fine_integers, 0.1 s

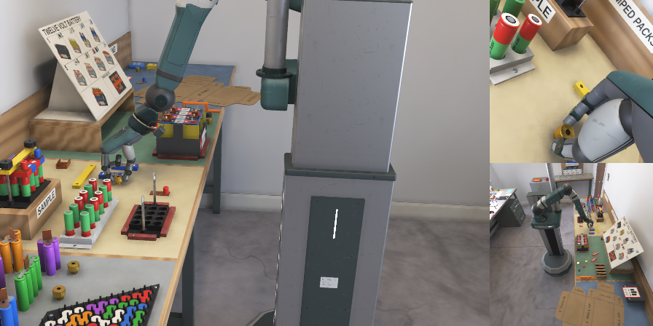R -97 562 843, 0 0 -100, -25 97 0, 8, tips 15 30 124, 16 63 125, 7 44 67. Base. Camera -1415 192 1431, 93 3 -37, 5 -100 4
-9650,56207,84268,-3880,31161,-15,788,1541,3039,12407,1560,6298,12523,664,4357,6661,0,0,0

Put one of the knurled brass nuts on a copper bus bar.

-9161,56120,87128,-3816,31172,-8,0,1615,3418,12311,1631,5930,12403,656,4352,6684,5,0,-1
